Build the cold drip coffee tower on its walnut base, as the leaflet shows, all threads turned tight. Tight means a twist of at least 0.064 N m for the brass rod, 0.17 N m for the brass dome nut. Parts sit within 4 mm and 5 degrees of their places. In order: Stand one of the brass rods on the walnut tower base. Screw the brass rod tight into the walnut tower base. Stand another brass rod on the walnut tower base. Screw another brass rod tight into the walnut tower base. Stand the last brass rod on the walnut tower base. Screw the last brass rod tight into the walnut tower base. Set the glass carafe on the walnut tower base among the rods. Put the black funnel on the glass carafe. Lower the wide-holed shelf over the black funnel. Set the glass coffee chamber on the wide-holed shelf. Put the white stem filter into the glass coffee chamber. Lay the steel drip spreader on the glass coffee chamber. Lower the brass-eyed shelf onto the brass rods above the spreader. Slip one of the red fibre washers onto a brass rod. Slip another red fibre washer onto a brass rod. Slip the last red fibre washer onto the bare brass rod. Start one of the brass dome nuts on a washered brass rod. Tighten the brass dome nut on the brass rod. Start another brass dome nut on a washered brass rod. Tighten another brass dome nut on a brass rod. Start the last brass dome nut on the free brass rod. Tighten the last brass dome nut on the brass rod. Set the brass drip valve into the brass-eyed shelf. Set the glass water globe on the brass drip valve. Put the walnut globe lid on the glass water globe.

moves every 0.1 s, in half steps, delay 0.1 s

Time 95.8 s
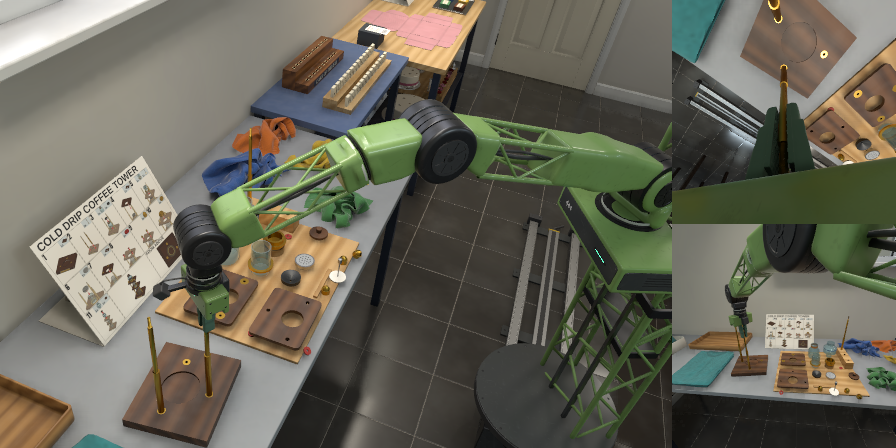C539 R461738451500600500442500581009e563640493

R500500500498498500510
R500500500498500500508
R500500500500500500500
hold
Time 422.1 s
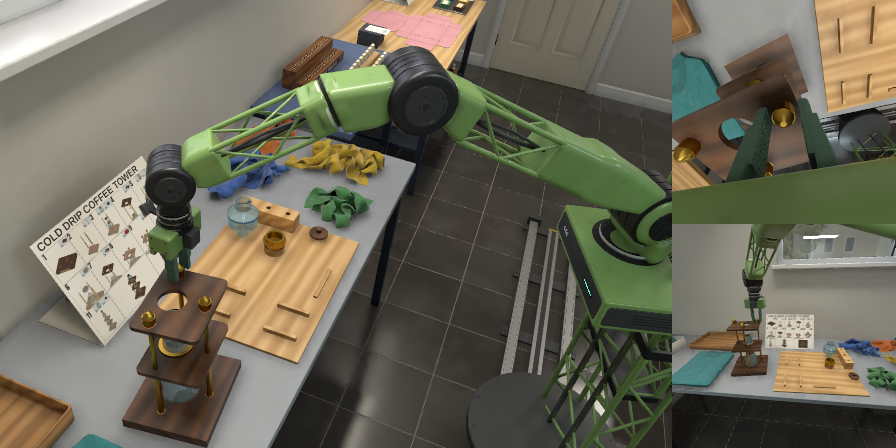C539 R444722472500600500535500594032e550615493

R500500500500502500468
R500500500
hold
hold
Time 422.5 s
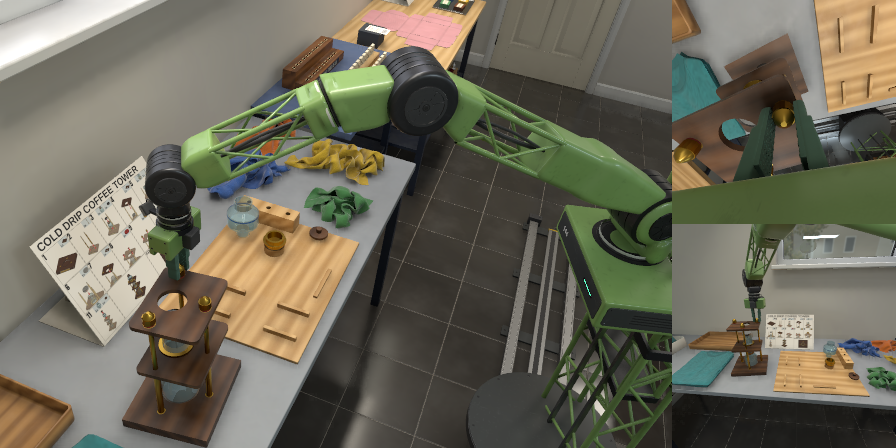C539 R444722472500600500536500593023e549615493

hold
hold
R500498500500518500500
R500498500500548500500
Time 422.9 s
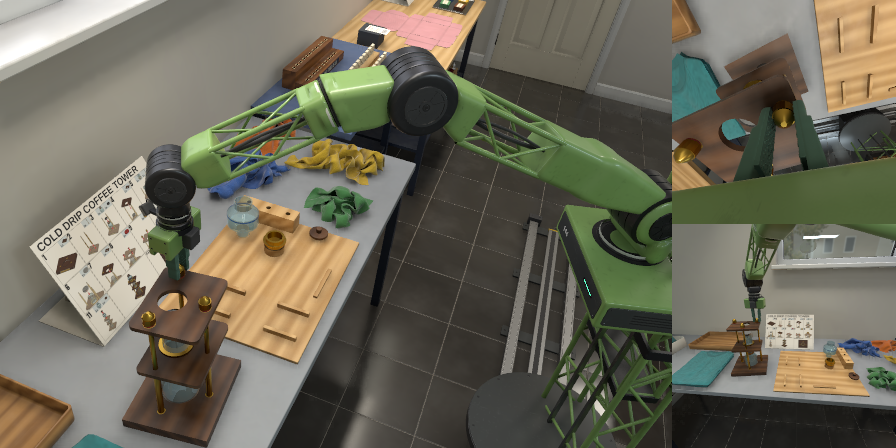C539 R444722472500600500537500593022e549615493

R500498500500570500500
R500498500500578500500
R500498500500580500500
R502498500500580500500
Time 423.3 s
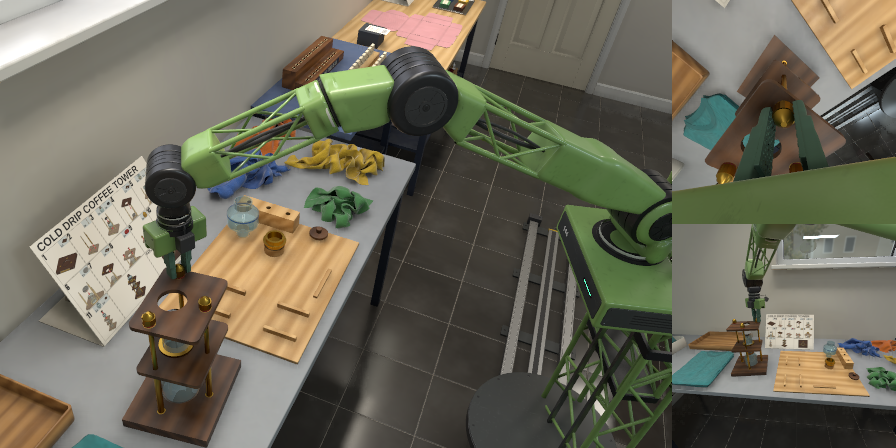C539 R444722472500600500574500568022e549615493

R502498500500578500500
R502498500500578500500
R502498500500580500500
R502498500500580500500
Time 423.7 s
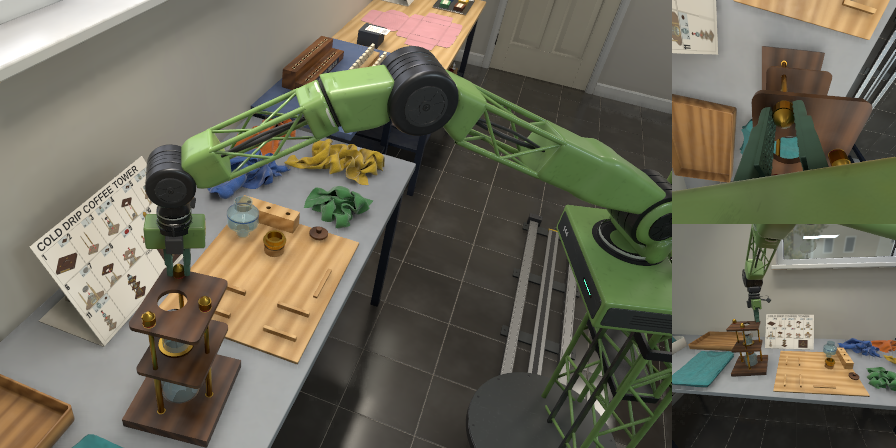C539 R444722472500600500600500507022e550615493

R502498500500578500500
R502498500500578500500
R502498500500580500500
R502498500500580500500
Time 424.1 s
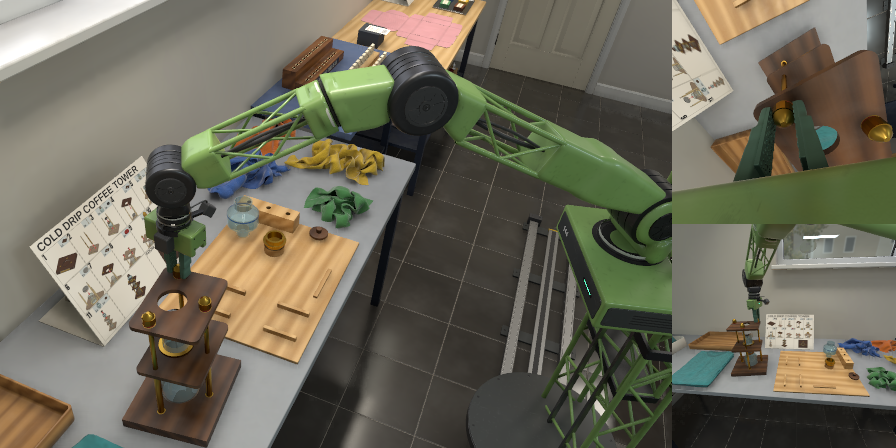C539 R444722472500600500586500450022e550615493

R502498500500578500500
R502498500500578500500
R502498500500578500500
R502498500500580500500
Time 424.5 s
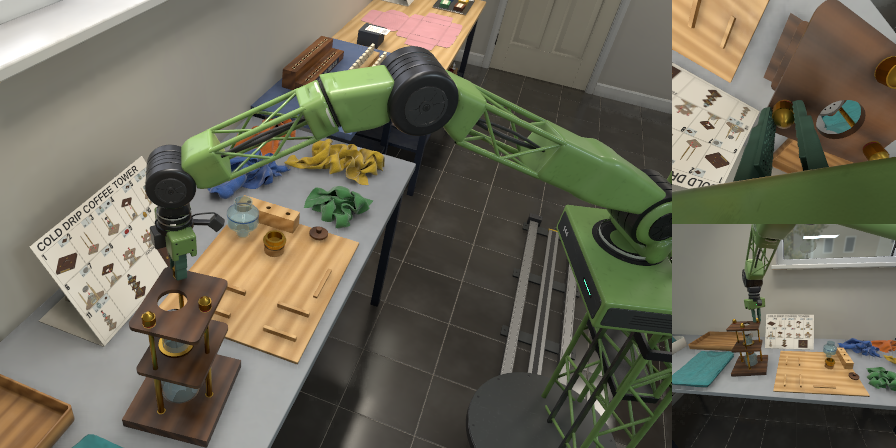C539 R444722472500600500550500413022e550615493

R502498500500580500500
R502498500500578500500
R502498500500578500500
R502498500500580500500
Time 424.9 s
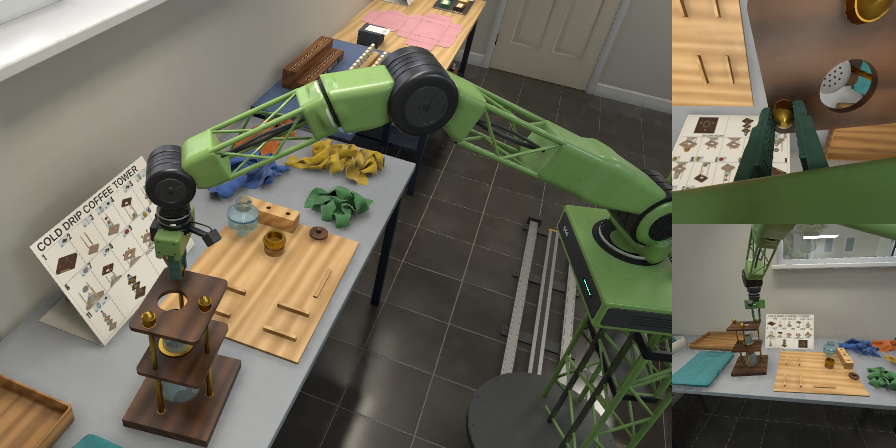C539 R444722472500600500486500401022e550615493

R502498500500580500500
R502498500500580500500
R502498500498580500500
R502498500498580500500
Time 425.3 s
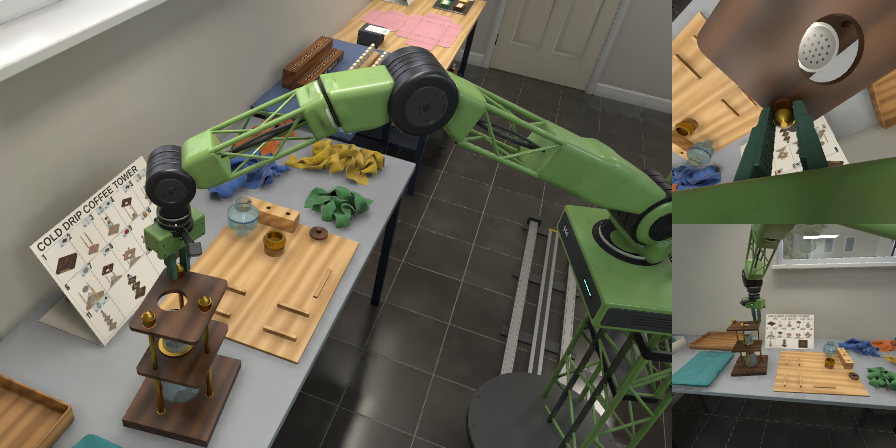C539 R444722472500600501438500421022e550615493

R502498500500582500500
R502498500500582500500
R502498500500564500500
R502498500500532500500
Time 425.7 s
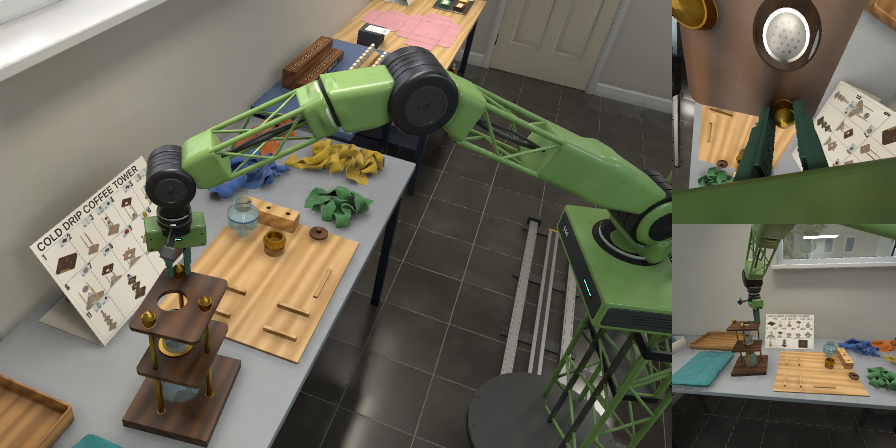C539 R444722472500600500403500475022e550615493

hold
hold
R502498500500534500500
R502498500500562500500
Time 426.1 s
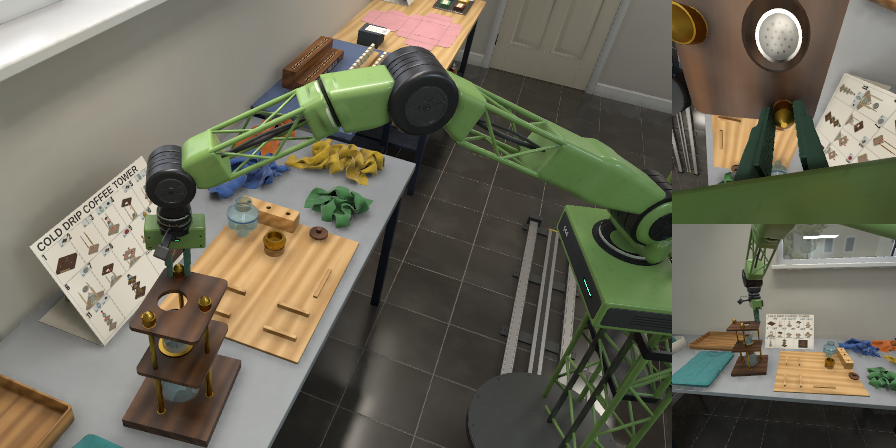C539 R444722472500600500401500485023e550615493

R502498500500548500500
hold
hold
hold
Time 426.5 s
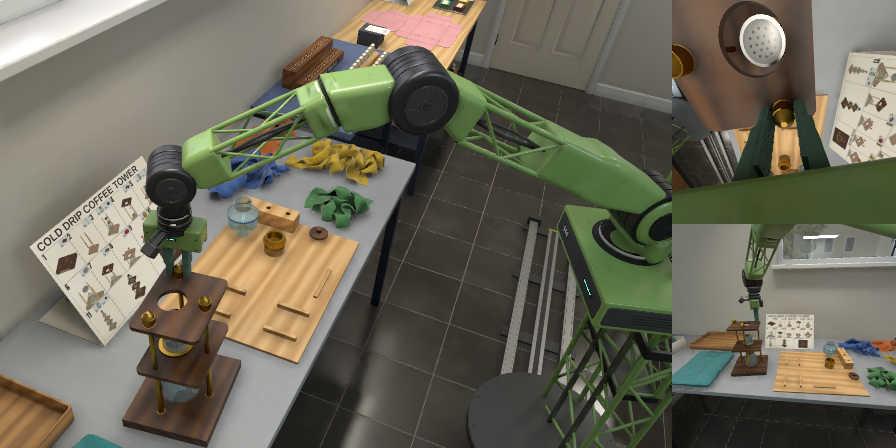C539 R444722472499600500401499512024e550615493

R500500500
hold
hold
hold
R500500500500500500511
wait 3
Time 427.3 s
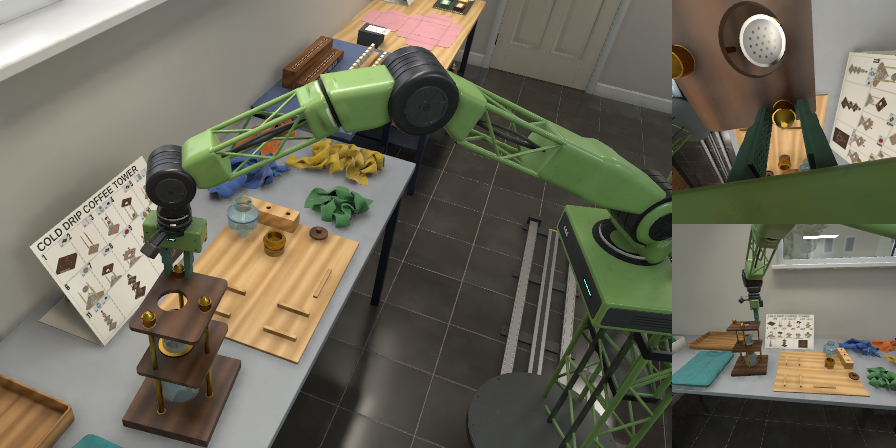C539 R444722472499600500401499512035e550615493

hold
hold
R502482500
R504464504
R509458517
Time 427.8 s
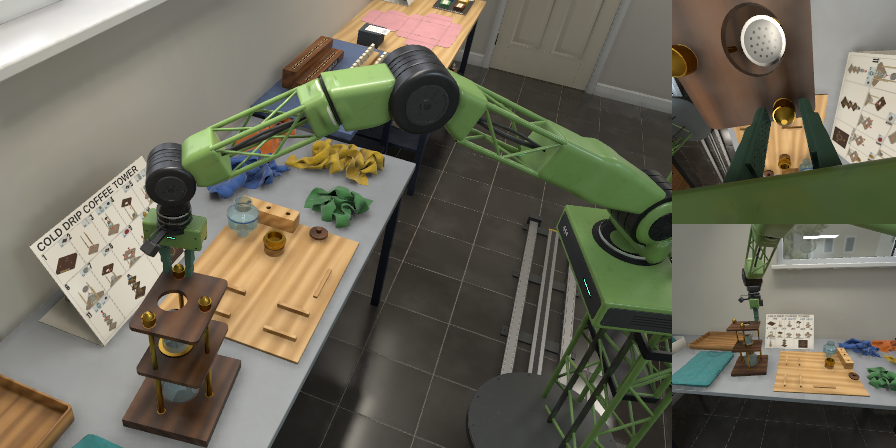C539 R444719472499600500401499512035e550615493

R514470533500498498500
R522498558500496498500
R530526578500494500529
R537550595500492500500
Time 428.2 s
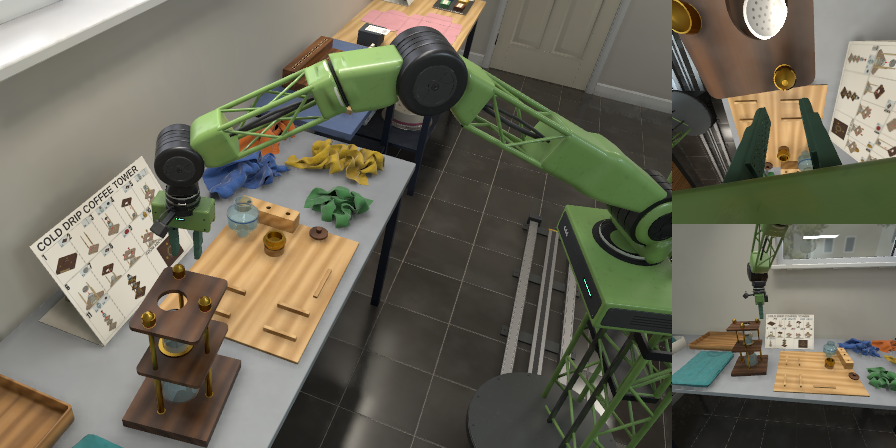C539 R448716481500600500401500510035e553608498

R540562605500492500500
R542566607500492500500
R542568605500490500500
R540568605500490500500
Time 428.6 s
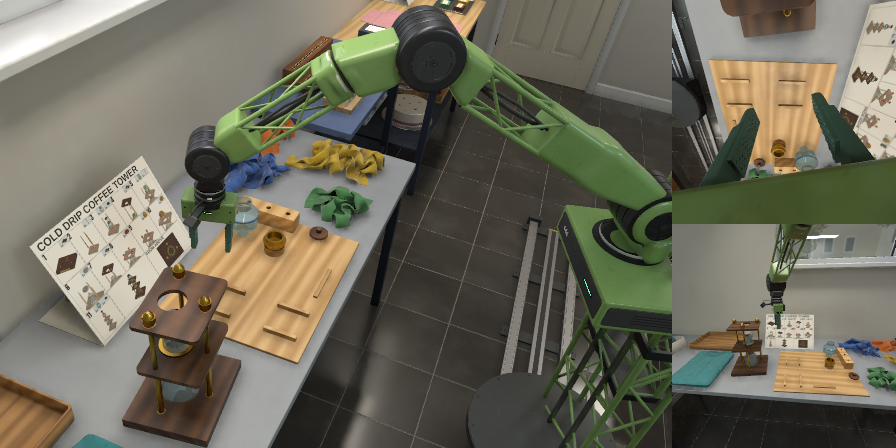C539 R457729504500600500400500504064e554603510

R542566607500492500500
R542566607500492500500
R542568607500492498500
R542568607500492498500
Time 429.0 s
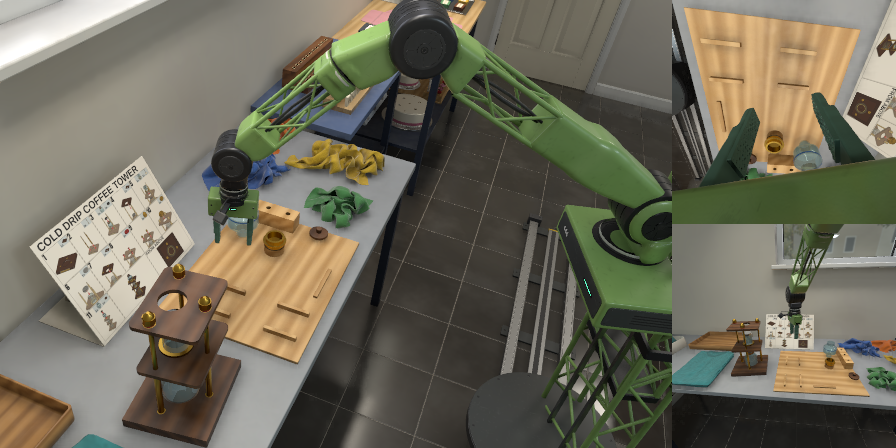C539 R466744527500600500400499497064e553603525

R542568607502492500500
R542566605502492500500
R540566605500490500500
R540568607500490500500
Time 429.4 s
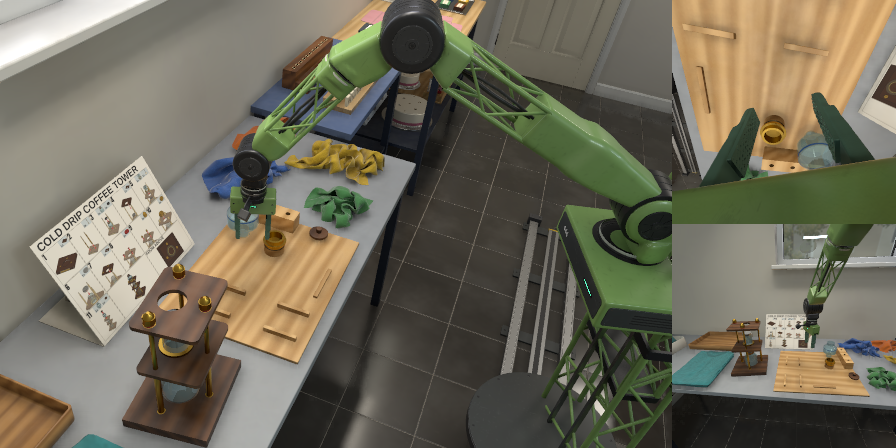C539 R475759550500600500400500491064e551607540

R542566607500492500500
R541562601500492500500
R537558593500494500500
R527544568502496500500
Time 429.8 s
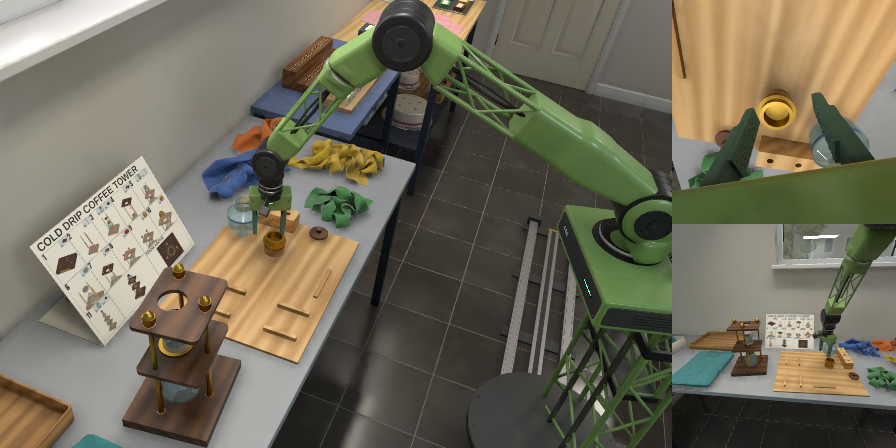C539 R484773573500600500401500484064e550615557

R517526541502496500500
R509512519
hold
hold
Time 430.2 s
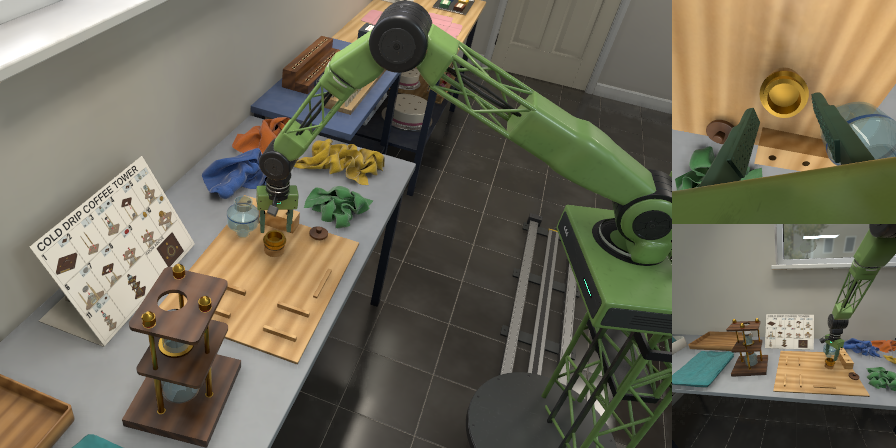C539 R487778581500600500402500482064e550619565

hold
hold
R498512500
R500526498500498500500
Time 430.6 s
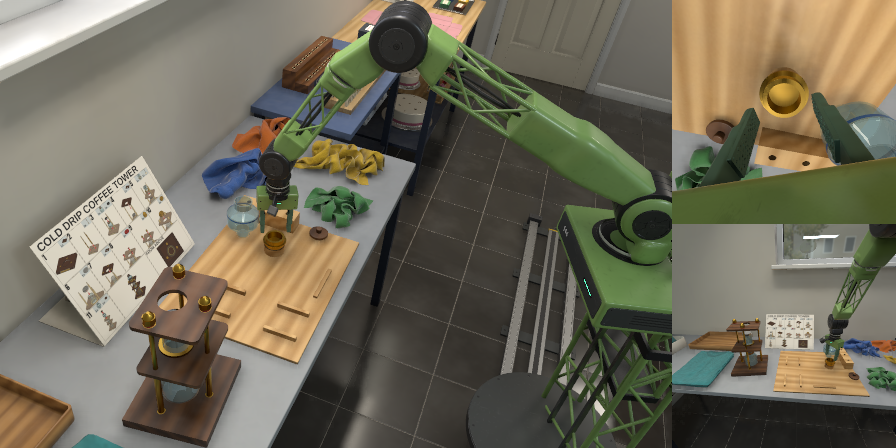C539 R487778581500600500402500482064e550619565

R500534498
R500530500
R500520500
R500512500
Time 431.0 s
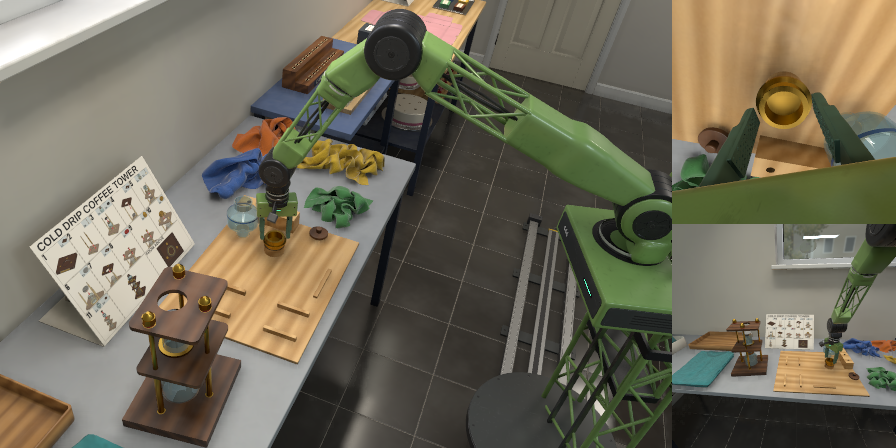C539 R487785581500600500402500481064e548624565

R500504500
hold
R500500500500500500460
R500500500500500500460
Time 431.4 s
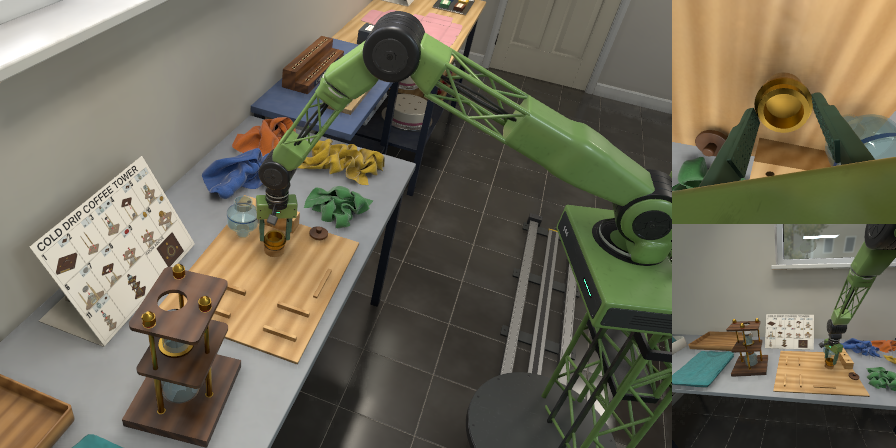C539 R487786581500600500402500481064e548625565

R500500500500500500460
R500500500500500500490
R500500500500500500490
R500500500500500500490
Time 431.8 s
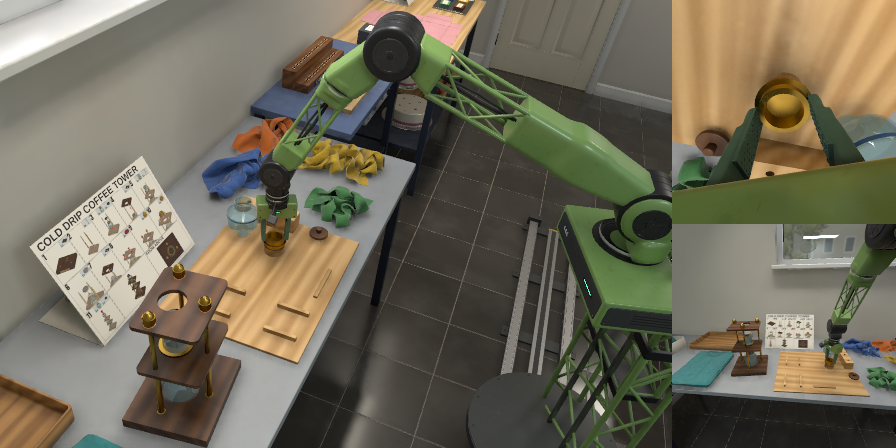C539 R487786581500600500402500481055e548625565

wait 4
R500484500
R500464498
R499434492
R493416483500496500500
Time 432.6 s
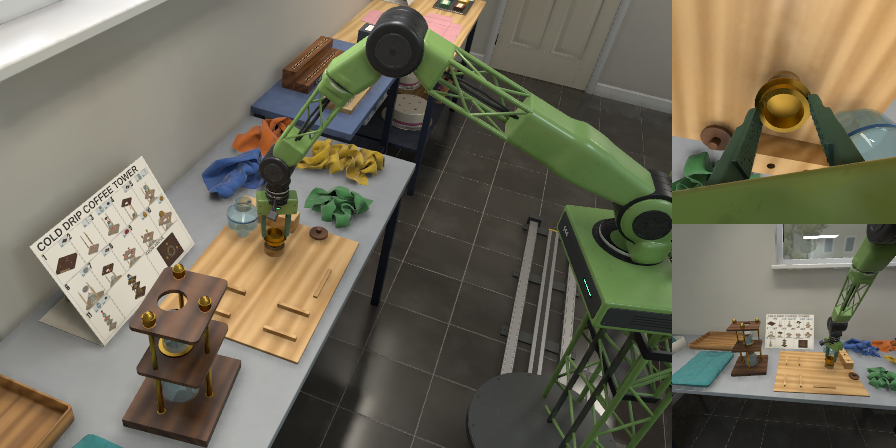C539 R487782581500600500402500481055e549622565

R487410465500492500500
R482418445500488498500
R475428426500484498500
R468432413500482500500
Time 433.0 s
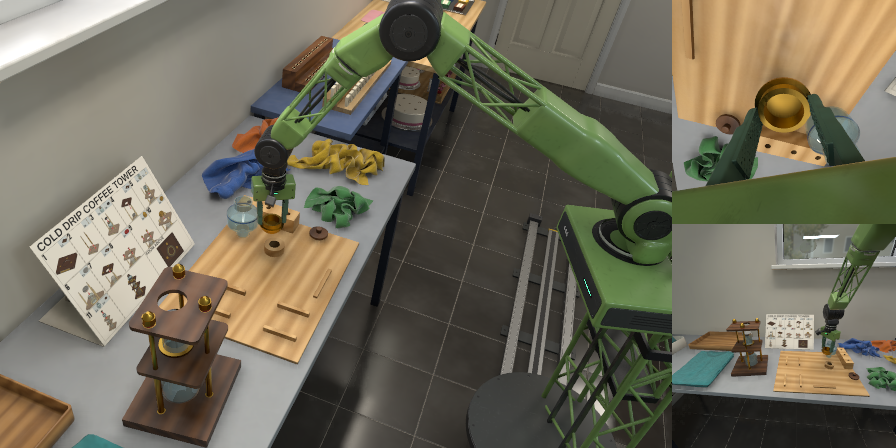C539 R484762571500600500403500474055e553609558

R467434405500480500500
R467432399498478500500
R466432397498478500500
R464430397500478500500
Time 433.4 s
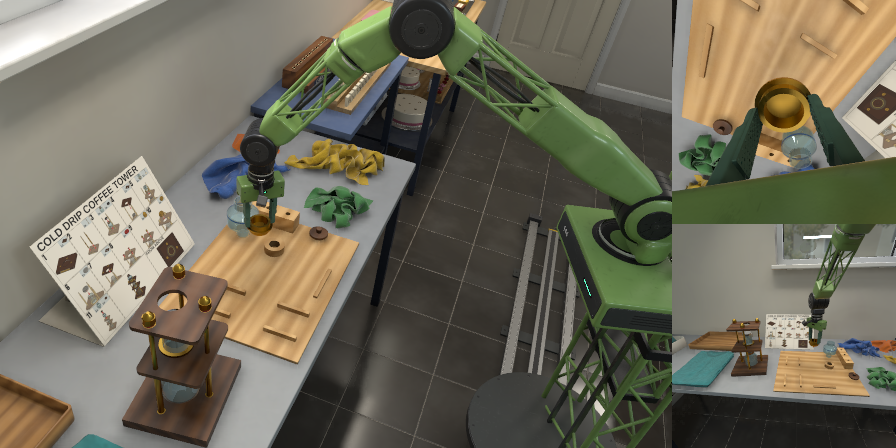C539 R477748550500600500409500459055e555601543

R466432397500478500500
R466432397500478500500
R465430399500478500500
R465430399500478500500
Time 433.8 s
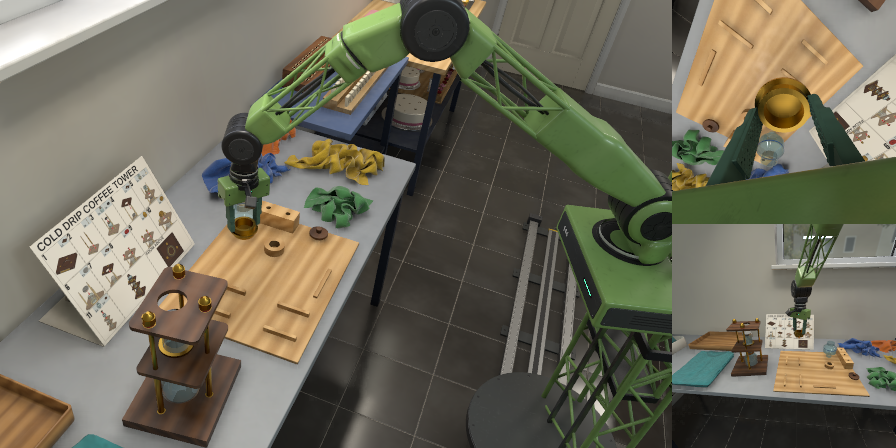C539 R469733528500600501417501445055e557595528

R465432399498478500500
R466432397498478502500
R466432397500478502500
R466430397500478500500
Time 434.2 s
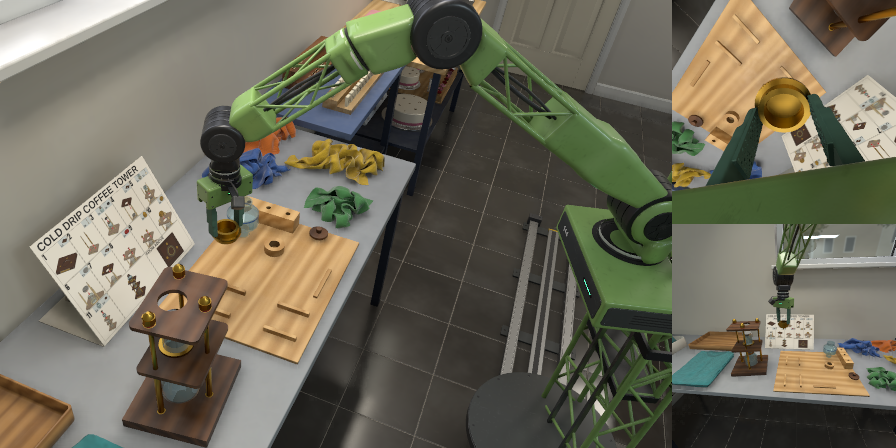C539 R463720508500600500426500433055e559593515

R463432399500478500500
R465432399500478500500
R466432397500478500500
R466434397498478500500
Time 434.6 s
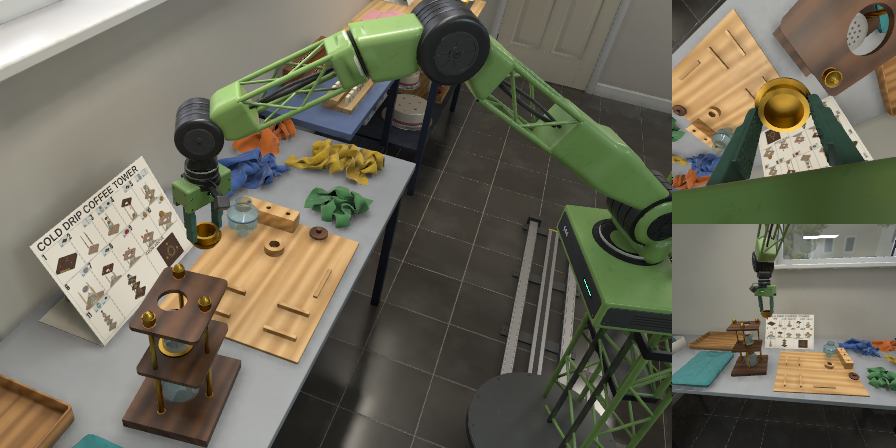C539 R454702483500600501440501420055e560594502

R465438399498478500500
R467446401500480502500
R470482416500482502500
R477522436500486500500
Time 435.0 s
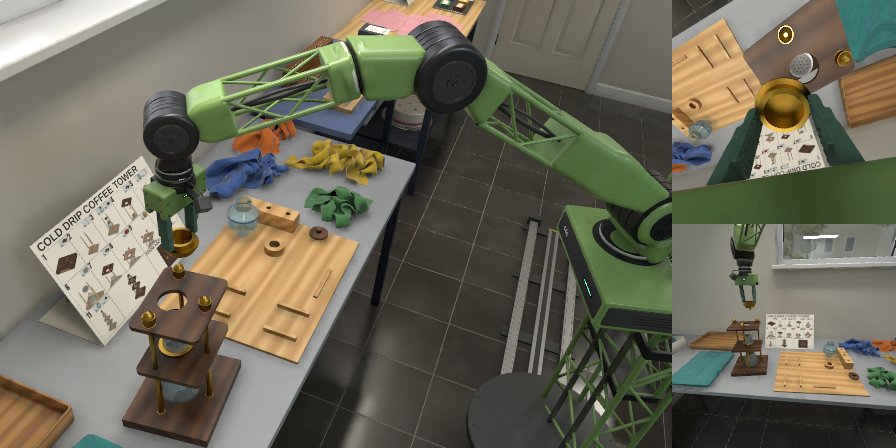C539 R447690461500600500453500412055e557602490

R485564463500492500500
R493584481
R498572496
R500546502
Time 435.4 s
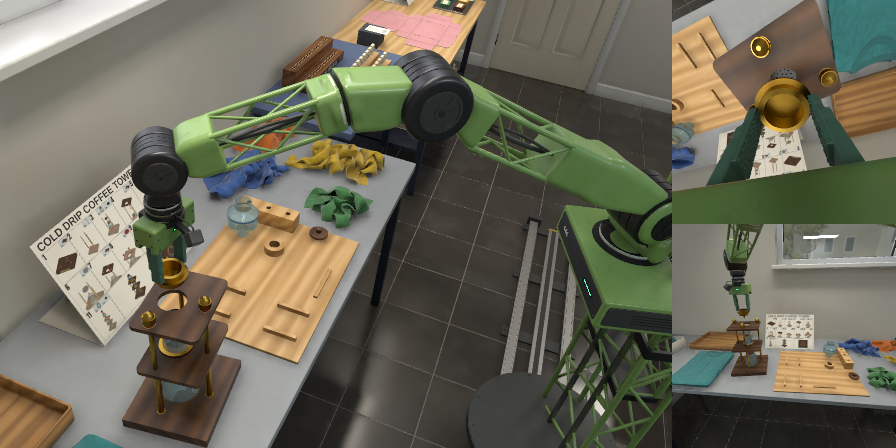C539 R444704454500600501458500409055e553613484

R502520502
hold
R500498500
hold
R500500500
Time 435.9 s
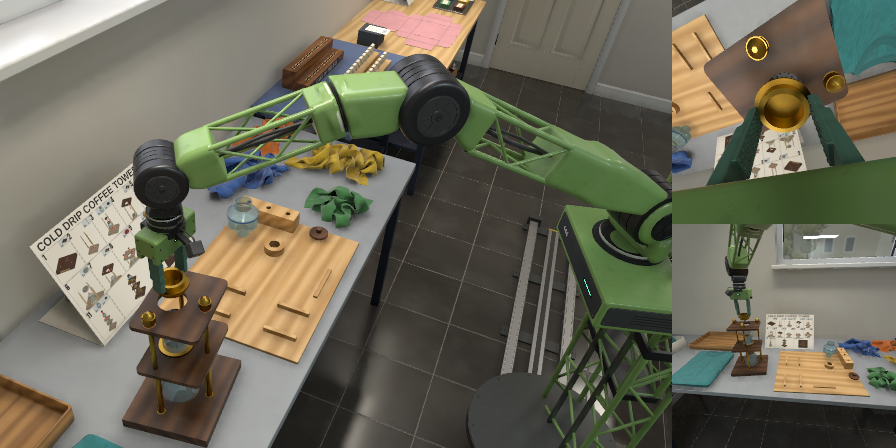C539 R444708454500600500458500409055e552615484

R498510500
R498520500
R498526500
R500522500
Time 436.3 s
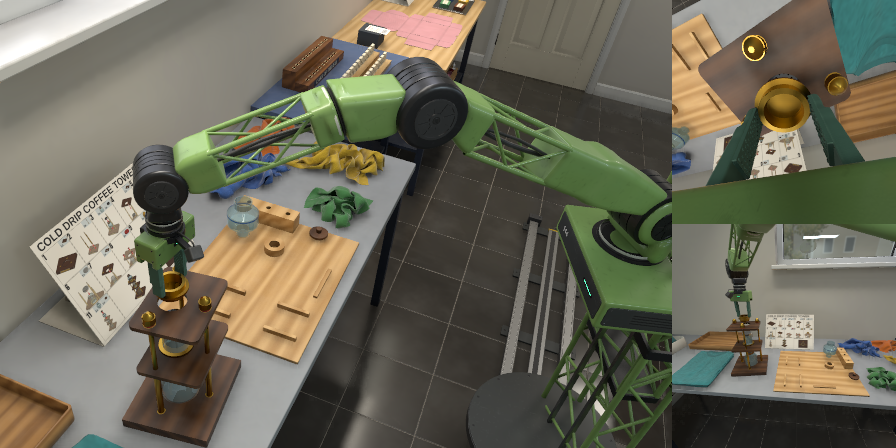C539 R444711454500600500458500409055e552616483

R500522500
R500526500
R500524500
R500520500
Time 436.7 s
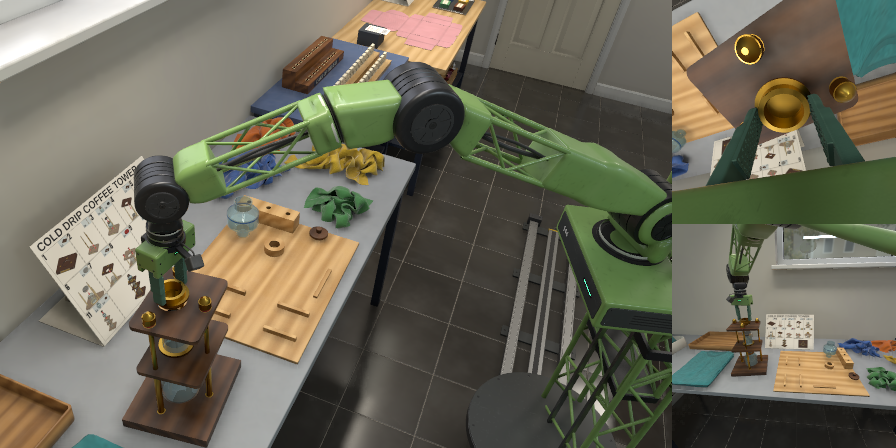C539 R444717454500600500458500409055e551618483

R500514500
R500508500
hold
hold
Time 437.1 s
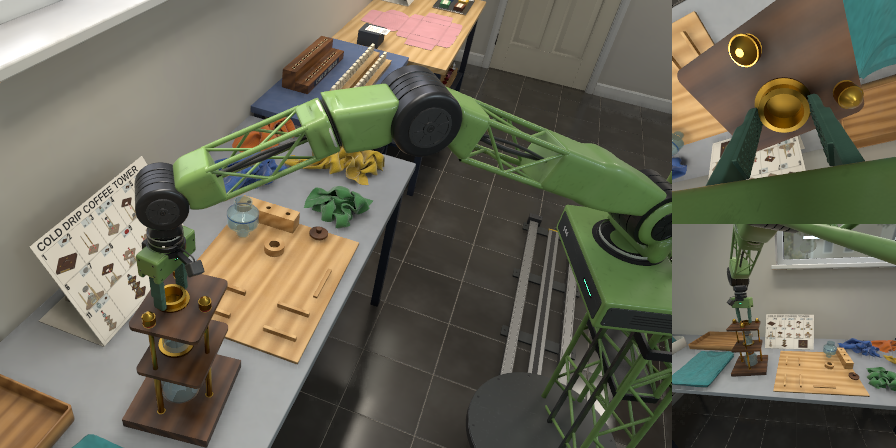C539 R444720454500600500458500409055e550620483

R500500500500500500511
hold
hold
hold
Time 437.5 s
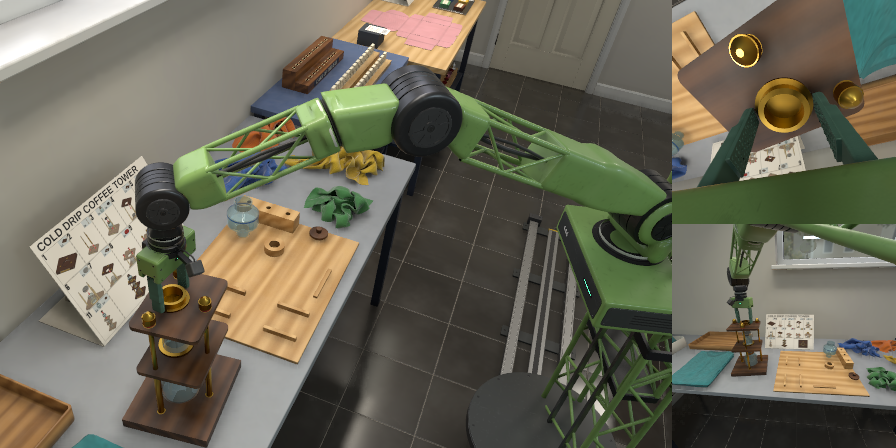C539 R444720454500600500458500409066e550620483

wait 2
R500484500
R500462502
R501436508
R499426520
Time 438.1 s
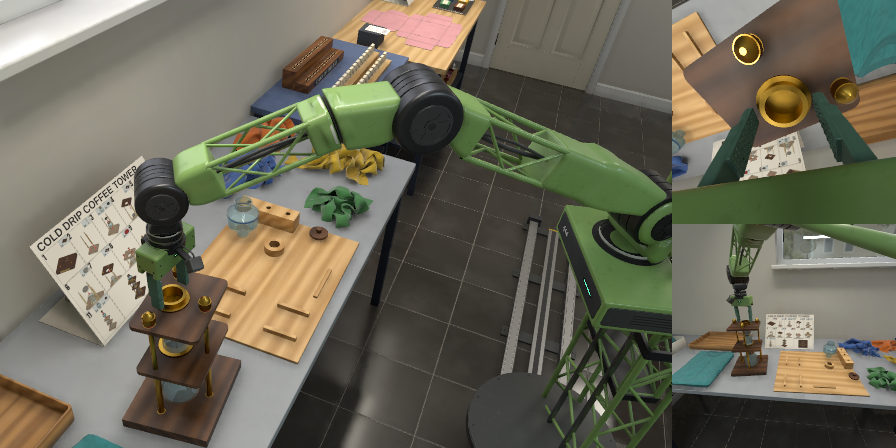C539 R444716454500600500458500409066e551618483

R494446548500502500500
R490478575500504500504
R489514599500506500500
R488536611500506500500
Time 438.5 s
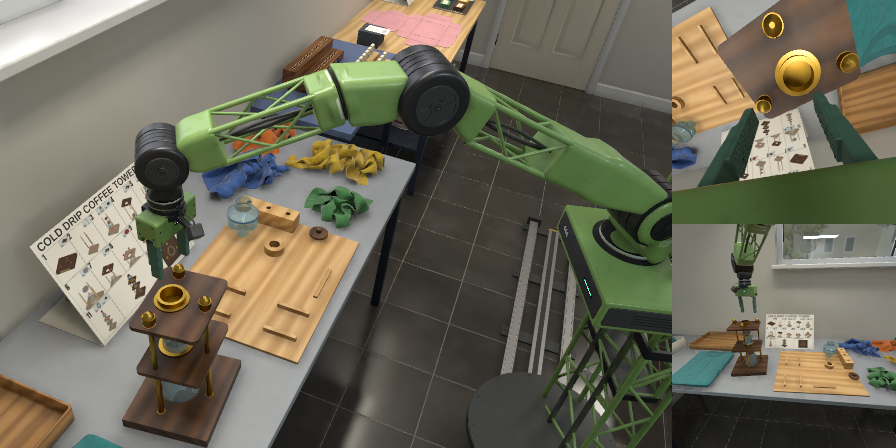C539 R443705462499600500457500410067e552612489

R487546617500506500500
R485550619500508500500
R485550621500508500500
R487552621500506500500
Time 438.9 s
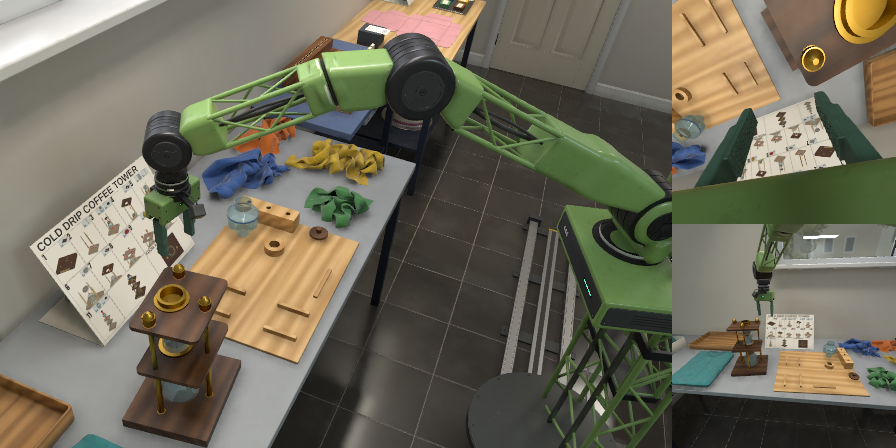C539 R440714489500600500452500412070e549613504

R493552622500506500500
R497550620500508500500
R505548621500508500500
R511552621500506500500
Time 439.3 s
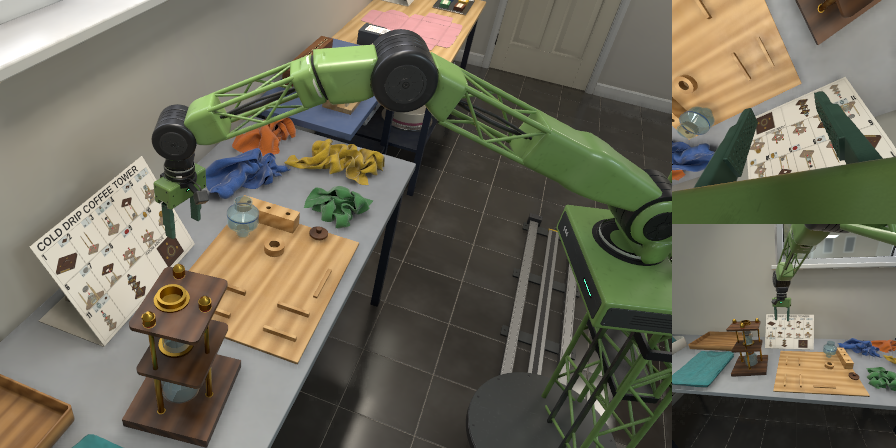C539 R438724512500600500448500415070e545618520

R519552620502506500500
R523550618502508500500
R532550615500508500500
R537550615500506500500
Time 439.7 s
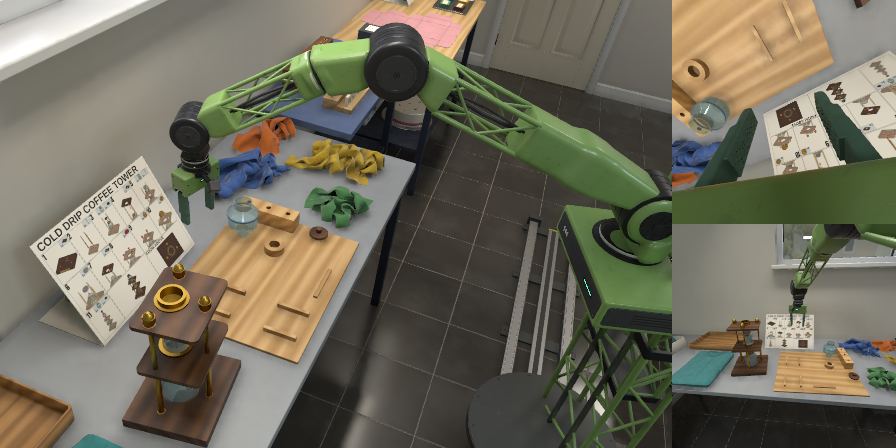C539 R442736542500600500443500418070e545620535

R541548615500506500500
R544548614500508500500
R544550614500508500500
R544550612500506500500
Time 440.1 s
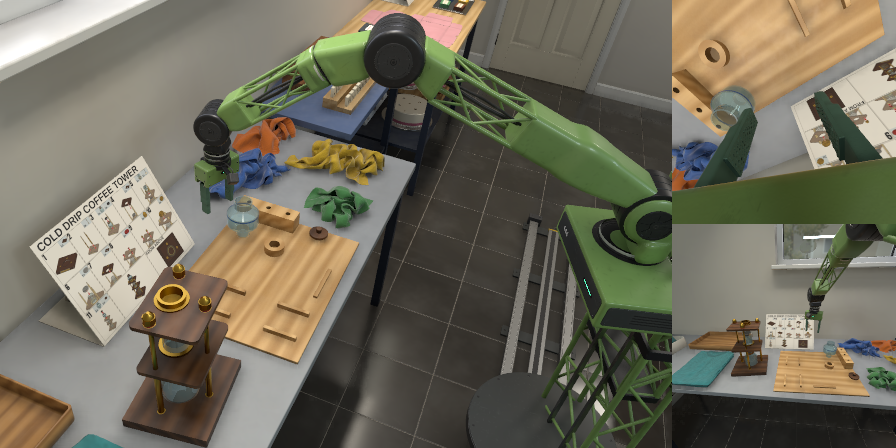C539 R450747567500600500438500421070e546621551

R540548607500506500500
R537544599502506500500
R529532574
R519520546500502500500
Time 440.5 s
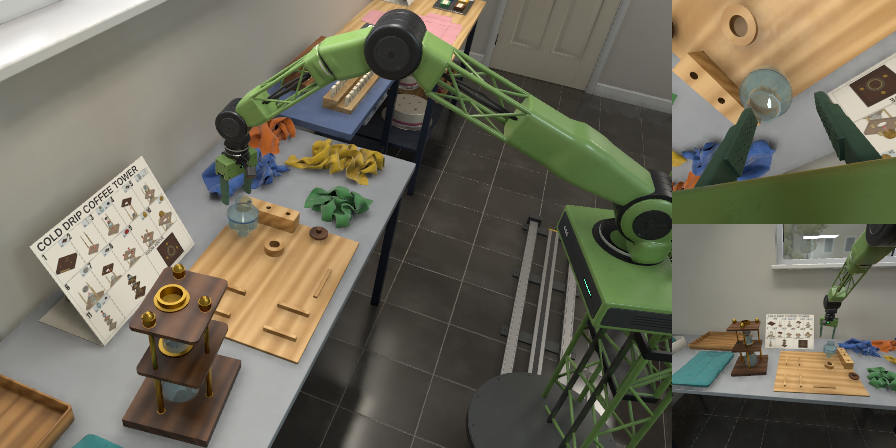C539 R459758590500600500435500424070e548624567

R509508519500502500500
R502502504
hold
hold
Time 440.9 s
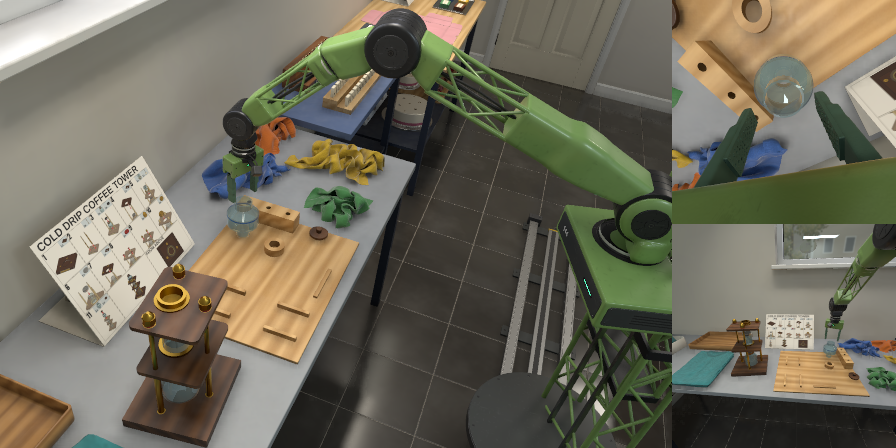C539 R462760596500600500434500425070e549625571

R500520502
R500540500
R500552500
R500546500500498500500
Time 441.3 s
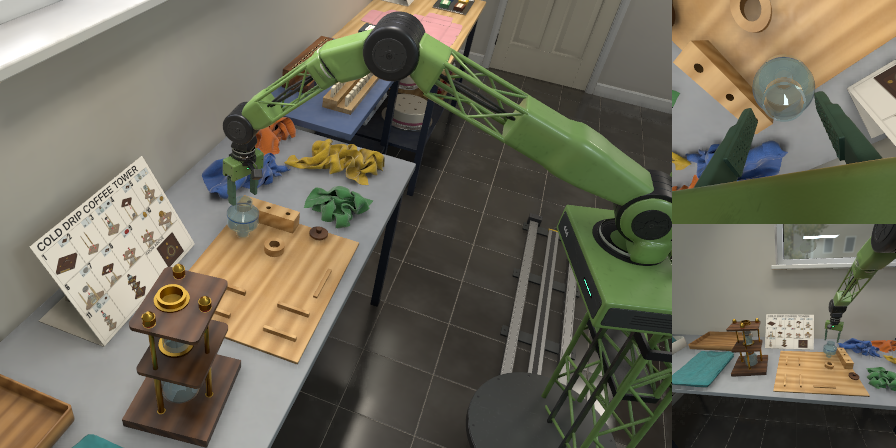C539 R462765597500600500434500425070e548628571

R502528500
hold
hold
R500500500500500500460
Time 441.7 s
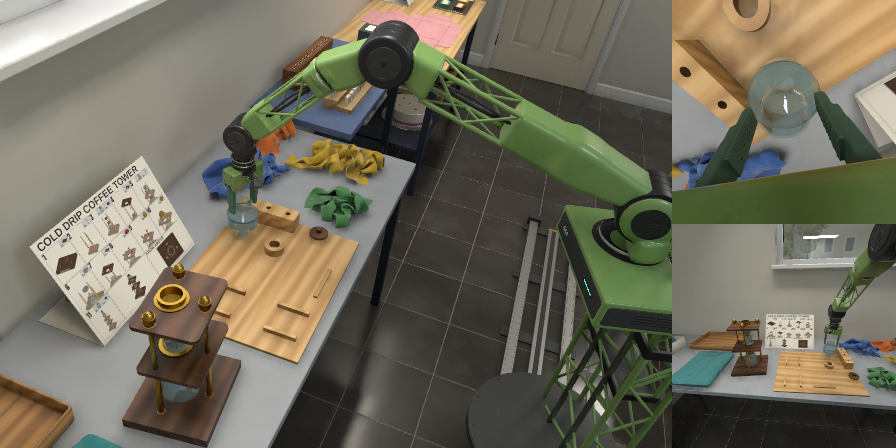C539 R462771597500600500435500424070e546632572

R498502500500500500460
R500500500500500500460
R500500500500500500460
R500500500500500500490
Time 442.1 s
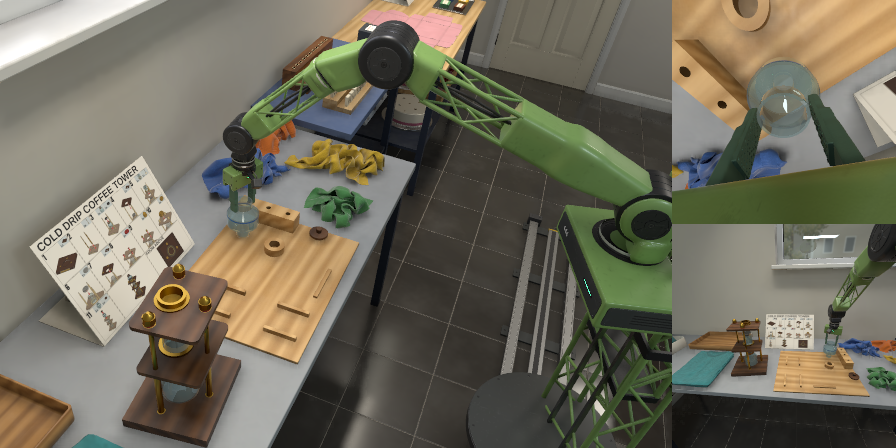C539 R462771596500600500435500424056e546632572

R500500500500500498490
R500500500500500500490
hold
hold
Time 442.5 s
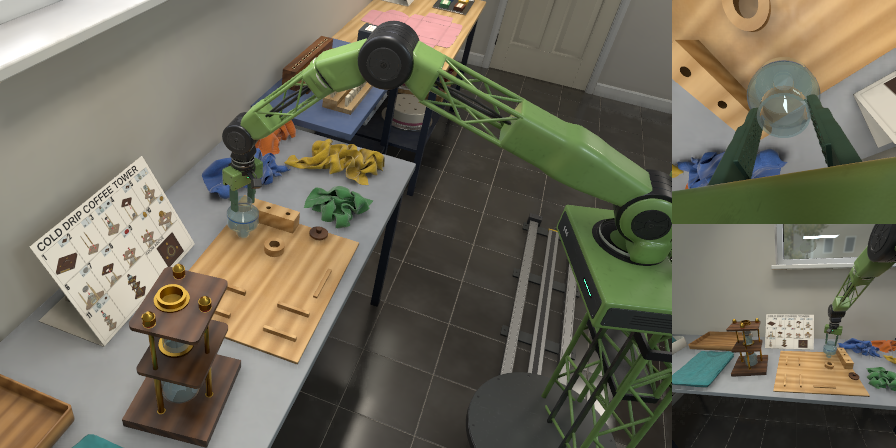C539 R462771596500600500435500424053e546632572

hold
hold
hold
R500486498
R499470490
